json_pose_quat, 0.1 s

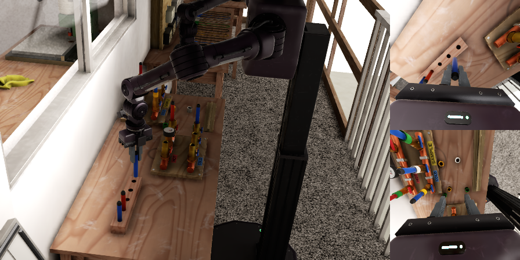R 380 -318 256, 0 0 -100, -100 -1 0, 46. L 484 281 168, 0 0 -100, -73 -68 0, 15. Base. Camera 188 1592 1097, 6 -86 -51, -99 -10 6
{"right": {"position": [0.380, -0.318, 0.256], "rotation": [0.000, -0.709, 0.705, -0.001], "gripper": 0.046}, "left": {"position": [0.484, 0.281, 0.168], "rotation": [0.001, 0.916, -0.400, 0.003], "gripper": 0.015}, "base": [0.000, 0.000, 0.000]}

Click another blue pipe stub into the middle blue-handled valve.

{"left": {"position": [0.459, 0.244, 0.194], "rotation": [0.001, 0.916, -0.400, 0.000], "gripper": 0.000}}
